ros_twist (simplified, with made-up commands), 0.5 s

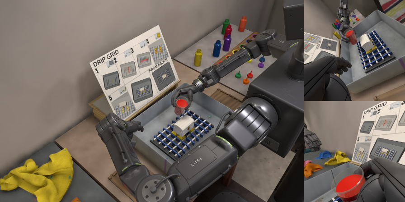R 439 24 147, -33 76 -56, 84 51 18, 40, tips 12 12 104, 18 64 105, 3 65 105, -11 64 102, -23 74 92. L 415 333 202, 0 0 -100, -26 97 0, 81, tips 12 21 98, 18 -99 98, 3 -99 99, -10 -100 96, -24 -97 79. Base. Camera -100 756 1060, 50 -51 -70, -71 -70 0

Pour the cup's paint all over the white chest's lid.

right_twist: {linear: {x: 0.009, y: -0.004, z: -0.027}, angular: {x: -0.18, y: -0.56, z: 0.00}}
right_gripper: {position: 0.025}
right_thumb: {thumb_x: 0.002, thumb_y: 0.003, thumb_z: 0.001}
right_index: {index_x: 0.000, index_y: 0.000, index_z: 0.000}
right_middle: {middle_x: 0.000, middle_y: -0.003, middle_z: 0.001}
right_ring: {ring_x: -0.001, ring_y: 0.002, ring_z: -0.001}
right_little: {little_x: 0.000, little_y: 0.000, little_z: 0.000}
left_twist: {linear: {x: 0.000, y: 0.000, z: 0.000}, angular: {x: 0.00, y: 0.00, z: 0.00}}
left_gripper: {position: 0.081}
left_thumb: {thumb_x: 0.000, thumb_y: 0.000, thumb_z: 0.000}
left_index: {index_x: 0.000, index_y: 0.000, index_z: 0.000}
left_middle: {middle_x: 0.000, middle_y: 0.000, middle_z: 0.000}
left_ring: {ring_x: 0.000, ring_y: 0.000, ring_z: 0.000}
left_little: {little_x: 0.000, little_y: 0.000, little_z: 0.000}
cmd_vel: {linear: {x: 0.000, y: 0.000}, angular: {z: 0.000}}
